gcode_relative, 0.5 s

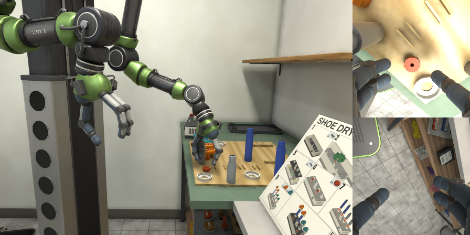R 199 -219 239, 37 0 -93, 93 0 37, 60, tips 0 -39 145, 12 38 146, -12 38 146. L 345 170 61, 0 0 -100, 88 -47 0, 54, tips 0 36 145, 12 -36 147, -12 -35 147. Base. Camera 520 -685 396, -32 92 -21, 94 33 1

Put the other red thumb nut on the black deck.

T1 G91 G1 X-0.4 Y-0.1 Z0.1 A0.0 B0.0 C0.0 S60.0
T2 G91 G1 X1.5 Y-1.0 Z-25.0 A0.0 B0.0 C0.0 S42.9
T2 M100 (thumb) 0.0 -6.8 0.0
T2 M100 (index) 0.0 6.8 0.1
T2 M100 (middle) 0.0 7.2 0.0
